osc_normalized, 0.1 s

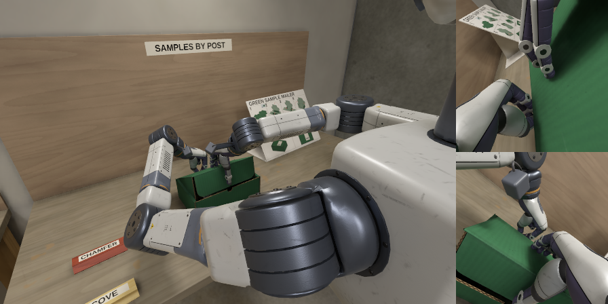R 547 179 119, 16 4 -99, 95 25 17, 88, tips 15 -5 125, 21 98 126, 4 98 125, -13 100 121, -27 97 106. L 661 233 59, 5 -7 -100, -46 88 -9, 0, tips 15 -43 123, 23 -50 125, 6 -49 124, -10 -43 56, -22 -42 51. Base. Camera -99 332 508, 87 -25 -43, -29 -96 -5

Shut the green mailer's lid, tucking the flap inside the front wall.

[-0.005, 0.000, -0.007, -0.007, -0.008, 0.001, -0.52, 0.000, 0.000, 0.000, 0.000, 0.000, 0.000, 0.000, 0.000, 0.000, 0.000, 0.000, 0.000, 0.000, 0.000, 0.000, 0.000, 0.000, 0.000, 0.000, 0.000, 0.000, 0.99, 0.000, 0.000, 0.000, 0.000, 0.000, 0.000, 0.000, 0.000, 0.000, 0.000, 0.000, 0.000, 0.000, 0.000, 0.000, 0.000, 0.000, 0.000]
